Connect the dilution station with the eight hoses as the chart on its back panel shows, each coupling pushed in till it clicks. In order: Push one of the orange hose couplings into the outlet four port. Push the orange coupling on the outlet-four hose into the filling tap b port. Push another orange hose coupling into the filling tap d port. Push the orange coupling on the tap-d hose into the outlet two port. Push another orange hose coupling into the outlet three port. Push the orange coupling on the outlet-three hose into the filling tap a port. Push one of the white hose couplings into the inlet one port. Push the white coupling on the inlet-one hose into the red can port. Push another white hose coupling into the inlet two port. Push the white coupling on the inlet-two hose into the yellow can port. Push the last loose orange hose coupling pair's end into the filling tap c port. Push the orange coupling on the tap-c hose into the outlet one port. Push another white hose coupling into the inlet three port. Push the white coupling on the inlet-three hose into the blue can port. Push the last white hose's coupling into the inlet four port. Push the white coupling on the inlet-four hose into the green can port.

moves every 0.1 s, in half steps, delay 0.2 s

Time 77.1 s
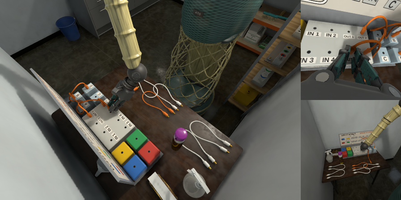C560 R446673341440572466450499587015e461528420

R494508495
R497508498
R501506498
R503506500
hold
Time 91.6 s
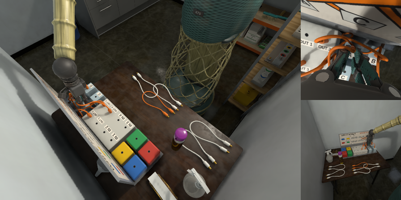C560 R403674350489599488429501570015e424548455

R499528502499500502500
hold
hold
hold
R499510502
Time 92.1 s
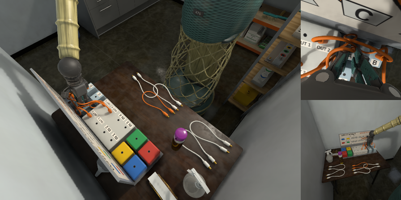C560 R403675350486598484428501570015e424548455

R499506502503502500512
R499504502
hold
hold
hold
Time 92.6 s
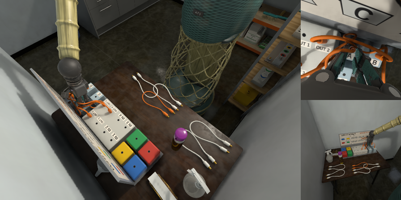C560 R403676350486598485429501570027e424548455

hold
hold
R510500510e503490502
R521498519e504482508
R524494522e503478512
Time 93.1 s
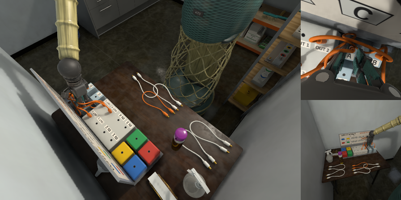C560 R404676351486598485429500571027e424547455

R521484519e503476515
R514466514e503470518
R507442508e503464528
R503404505e507450536
R508382506501500498500e511442544
